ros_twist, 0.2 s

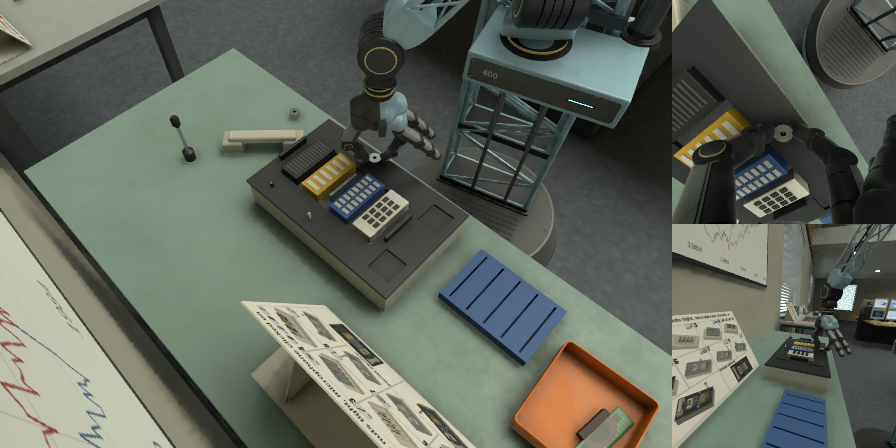R 473 -196 103, 0 0 -100, -58 81 0, 21, tips 0 -25 174, 30 127 155, 0 20 180, -30 126 155. Base. Camera 1115 102 899, -46 -30 -84, -50 87 -3

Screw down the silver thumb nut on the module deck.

twist: {linear: {x: 0.001, y: 0.000, z: 0.004}, angular: {x: 0.00, y: 0.00, z: 0.25}}
gripper: {position: 0.020}
thumb: {thumb_x: 0.000, thumb_y: -0.027, thumb_z: 0.007}
index: {index_x: 0.000, index_y: 0.000, index_z: 0.000}
middle: {middle_x: 0.000, middle_y: 0.027, middle_z: 0.017}
ring: {ring_x: 0.000, ring_y: 0.000, ring_z: 0.000}
cmd_vel: {linear: {x: 0.000, y: 0.000}, angular: {z: 0.00}}
